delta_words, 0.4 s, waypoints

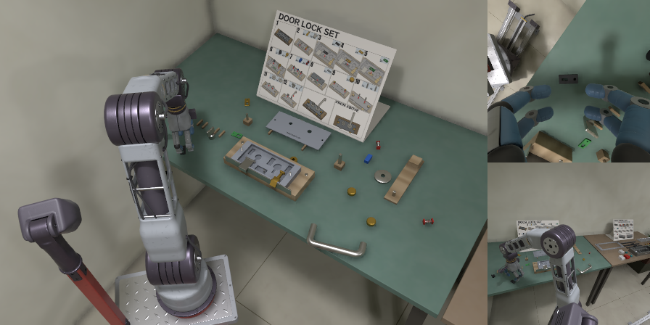R -296 1103 1008, 0 100 -1, -7 1 100, 46, tips 18 -31 131, 18 31 131, -18 31 131, -18 -31 130. Base. Camera 1143, -8 77 63, 100 10 0

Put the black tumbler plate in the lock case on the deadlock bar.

R right 2 down 40 open 1t500499500i500500500m500500500r500500500 B500500500
